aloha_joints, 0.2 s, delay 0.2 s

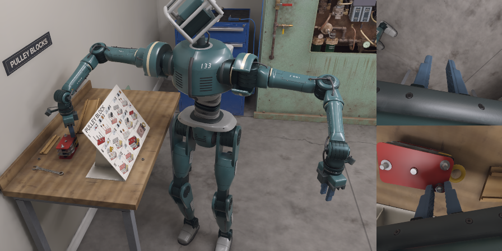R joints 26 92 -49 89 -88 67 -139, 340 -573 87, 0 0 -100, -69 -72 0, 19. L joints 92 96 -111 84 -88 72 -66, 309 622 100, 0 0 -100, 80 60 0, 26. Torso joints 493. Base. Camera 1339 565 1042, -75 -37 -56, -42 91 -4
[1.614, 1.681, -1.929, 1.463, -1.542, 1.255, -1.148, 0.24, 0.456, 1.606, -0.855, 1.554, -1.531, 1.169, -2.420, 0.18, 0.493, 0.000, 0.000, 0.000]

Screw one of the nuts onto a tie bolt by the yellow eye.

[1.614, 1.681, -1.929, 1.463, -1.542, 1.255, -1.148, 0.24, 0.456, 1.606, -0.855, 1.554, -1.530, 1.169, -2.440, 0.08, 0.493, 0.000, 0.000, 0.000]
